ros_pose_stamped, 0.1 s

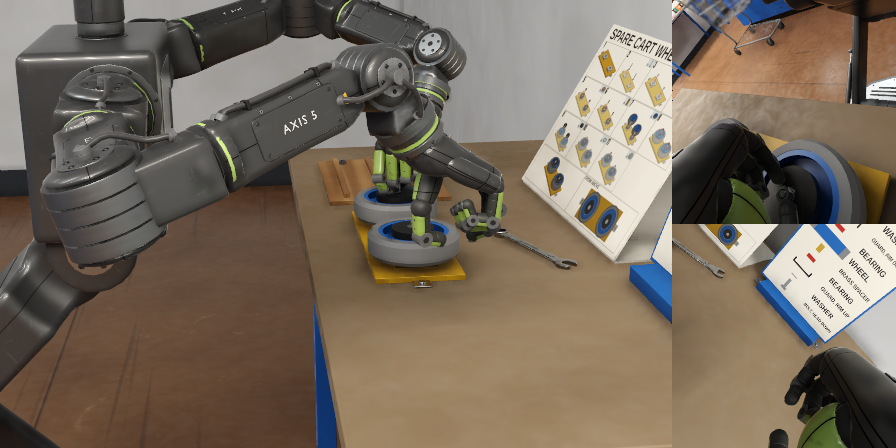R 425 -364 120, 0 0 -100, 96 27 0, 13, tips 18 27 107, 17 67 107, 7 43 74, -10 40 66, -22 39 59. L 426 99 45, 0 1 -100, 62 78 1, 7, tips 18 -31 106, 18 -63 108, 6 -43 70, -10 -40 61, -22 -40 56. Base. Camera 200 -1458 508, 8 95 -31, 100 -9 -2
right_pose: {position: {x: 0.4252, y: -0.3642, z: 0.1196}, orientation: {x: -0.604, y: -0.797, z: 0.001, w: 0.002}}
right_gripper: {position: 0.0130}
right_thumb: {thumb_x: 0.0175, thumb_y: 0.0268, thumb_z: 0.1069}
right_index: {index_x: 0.0173, index_y: 0.0666, index_z: 0.1074}
right_middle: {middle_x: 0.0066, middle_y: 0.0431, middle_z: 0.0740}
right_ring: {ring_x: -0.0095, ring_y: 0.0402, ring_z: 0.0656}
right_little: {little_x: -0.0216, little_y: 0.0393, little_z: 0.0594}
left_pose: {position: {x: 0.4264, y: 0.0991, z: 0.0454}, orientation: {x: -0.328, y: -0.945, z: -0.005, w: 0.003}}
left_gripper: {position: 0.0075}
left_thumb: {thumb_x: 0.0177, thumb_y: -0.0306, thumb_z: 0.1064}
left_index: {index_x: 0.0177, index_y: -0.0632, index_z: 0.1077}
left_middle: {middle_x: 0.0064, middle_y: -0.0430, middle_z: 0.0701}
left_ring: {ring_x: -0.0100, ring_y: -0.0398, ring_z: 0.0613}
left_little: {little_x: -0.0217, little_y: -0.0398, little_z: 0.0560}
base: {forward: 0.0000, left: 0.0000, turn_left: 0.000}

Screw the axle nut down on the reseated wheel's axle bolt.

right_pose: {position: {x: 0.4252, y: -0.3643, z: 0.1198}, orientation: {x: -0.604, y: -0.797, z: 0.002, w: 0.001}}
right_gripper: {position: 0.0137}
right_thumb: {thumb_x: 0.0170, thumb_y: 0.0265, thumb_z: 0.1062}
right_index: {index_x: 0.0170, index_y: 0.0667, index_z: 0.1074}
right_middle: {middle_x: 0.0065, middle_y: 0.0432, middle_z: 0.0740}
right_ring: {ring_x: -0.0095, ring_y: 0.0402, ring_z: 0.0657}
right_little: {little_x: -0.0213, little_y: 0.0395, little_z: 0.0596}
left_pose: {position: {x: 0.4269, y: 0.1005, z: 0.0456}, orientation: {x: -0.099, y: -0.995, z: -0.002, w: 0.001}}
left_gripper: {position: 0.0073}
left_thumb: {thumb_x: 0.0176, thumb_y: -0.0310, thumb_z: 0.1062}
left_index: {index_x: 0.0175, index_y: -0.0632, index_z: 0.1077}
left_middle: {middle_x: 0.0064, middle_y: -0.0440, middle_z: 0.0741}
left_ring: {ring_x: -0.0102, ring_y: -0.0407, ring_z: 0.0640}
left_little: {little_x: -0.0217, little_y: -0.0398, little_z: 0.0580}
base: {forward: -0.0002, left: 0.0001, turn_left: 0.000}
